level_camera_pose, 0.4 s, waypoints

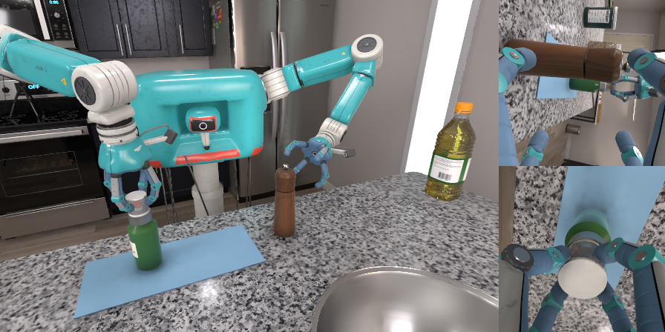R -224 248 470, -1 99 13, -16 13 -98, 31, tips 0 -21 122, 23 0 122, 0 23 122, -21 0 122. L 131 274 663, -56 24 -80, 49 -68 -54, 98, tips 0 56 123, 56 0 123, 0 -56 123, -56 0 123. Base. Camera 410, -1 37 93, 100 3 0
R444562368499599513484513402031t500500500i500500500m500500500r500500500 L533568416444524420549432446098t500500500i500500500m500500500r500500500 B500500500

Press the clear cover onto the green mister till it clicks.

R444562368499599513484513402016t500524486i465501476m501466477r534501476 L533569416444524420549432446098
